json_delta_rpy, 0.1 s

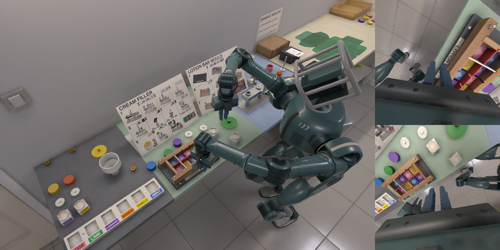R 432 -100 270, 1 0 -100, -100 -8 -1, 13. L 568 42 94, -1 0 -100, 65 -76 0, 13. Base. Camera 720 625 1056, -11 -67 -73, -98 21 -5

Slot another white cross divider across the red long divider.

{"base": {"forward": -4.7, "left": 0.8, "turn_left": -1.4}}
